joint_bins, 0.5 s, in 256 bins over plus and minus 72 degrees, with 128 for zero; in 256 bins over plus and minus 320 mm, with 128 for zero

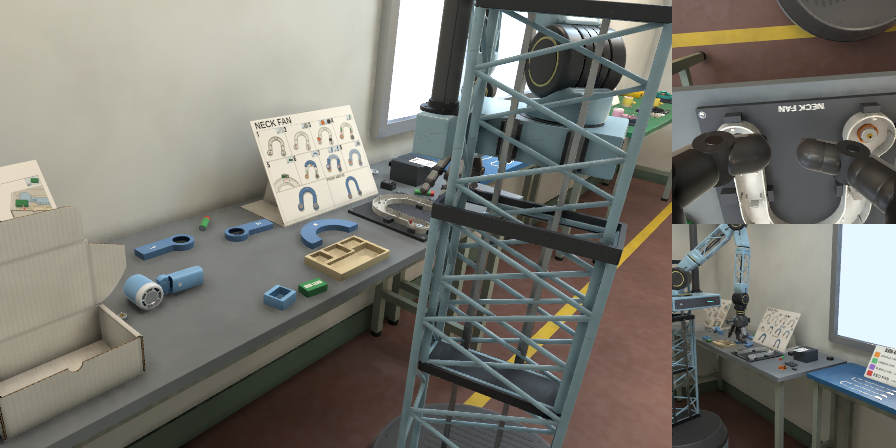R joints -44 42 -4 142 -55 -5 -65, 345 244 117, -3 1 -100, -94 33 3, 16, tips 0 -21 158, 30 125 157, 0 19 160, -30 125 156. Torso joints 677. Base. Camera -1112 -124 626, 81 42 -40, 48 -87 7

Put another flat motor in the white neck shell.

128 128 128 128 128 128 128 28 128 128 128 128 128 128 128 128 128 128 128 128 128 128 128 152
